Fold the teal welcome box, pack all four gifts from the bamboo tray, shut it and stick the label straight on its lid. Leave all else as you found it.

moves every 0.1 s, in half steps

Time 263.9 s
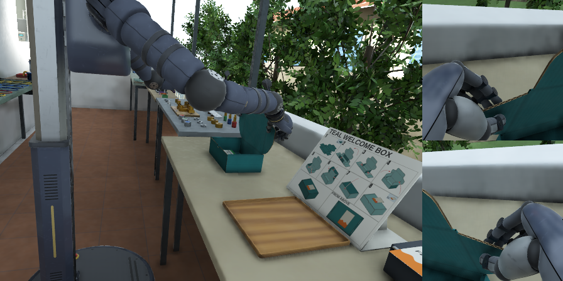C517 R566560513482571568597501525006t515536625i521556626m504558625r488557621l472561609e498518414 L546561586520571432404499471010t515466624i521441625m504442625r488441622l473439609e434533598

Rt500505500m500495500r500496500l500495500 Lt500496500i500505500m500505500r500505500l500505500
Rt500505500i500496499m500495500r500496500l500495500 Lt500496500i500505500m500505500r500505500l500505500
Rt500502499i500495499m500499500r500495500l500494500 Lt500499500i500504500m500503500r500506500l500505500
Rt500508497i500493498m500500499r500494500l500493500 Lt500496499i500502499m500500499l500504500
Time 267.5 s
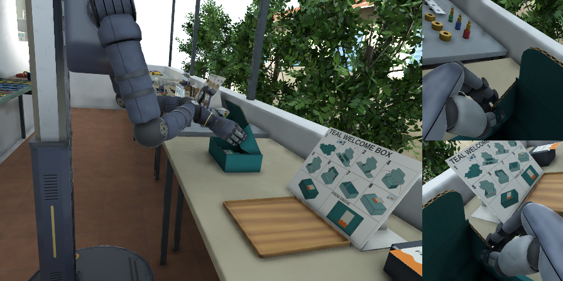C517 R538571517574551544555491417000t517540624i521555627m504552624r488548621l472549609e462554443 L524572569586551501496509400000t516460624i521444626m504448624r487453621l473450609e408555574

R483536498503494489500 L486538492503506489500
R492516502
hold
hold
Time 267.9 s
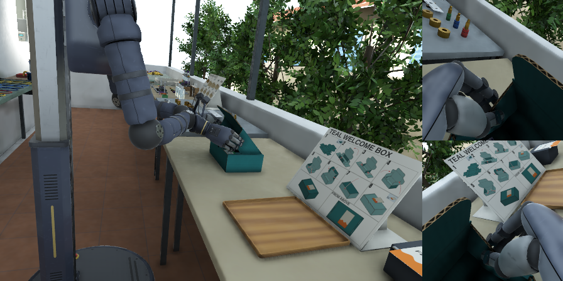C517 R536575517576546546556489418000t516539624i521555627m504552624r488548621l472549609e460555441 L522575568589546500495510401000t515460624i521444626m504448624r487453621l473450609e405555574

Lt498493497i500508497
Lt499497499i500503499m500501500
Lt500501500i500499500m500499500r500499500l500499500
Lt500502500i500498500m500498500r500497500l500497500
Lt500504500i500497500m500496500r500496500l500496500
Lt500505500i500497500m500496500r500495500l500495500
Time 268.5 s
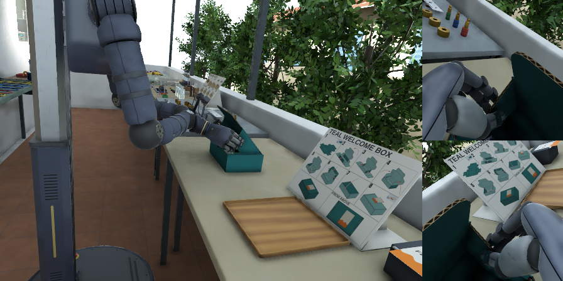C517 R536575516576546546556489418000t516539624i521555627m504552624r488548621l472549609e460555441 L522576568589546500494510401006t516463624i521439626m503445625r487450621l473447609e405555574

Lt500507500i500495499m500490500r500485501l499488500
Rt498512495m500499499 Lt500506500m500489500l500488500
Li500498498m501492500r500491500l500491500
Lm501498501
